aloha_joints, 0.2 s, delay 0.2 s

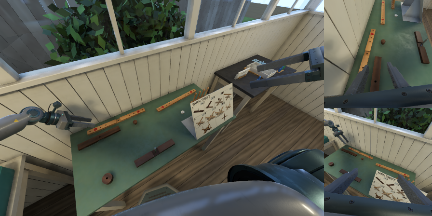R joints -14 64 69 129 -69 96 -4, 382 -466 562, 62 47 -63, 59 -81 -2, 128. L joints 67 61 -89 90 -64 45 -48, 632 305 195, 20 -61 -77, -86 -48 16, 58. Torso joints 885. Base. Head -16 50. Camera 128 -22 806, 62 -18 -76, -27 -96 0
[1.177, 1.059, -1.556, 1.562, -1.124, 0.792, -0.831, 0.45, -0.242, 1.119, 1.199, 2.249, -1.199, 1.671, -0.075, 1.00, 0.885, 0.000, 0.000, 0.000, -0.277, 0.864]

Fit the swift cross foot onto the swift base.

[1.047, 1.022, -1.576, 1.388, -1.137, 0.780, -1.146, 0.45, -0.242, 1.121, 1.199, 2.248, -1.198, 1.671, -0.074, 1.00, 0.884, 0.000, 0.000, 0.000, -0.277, 0.864]
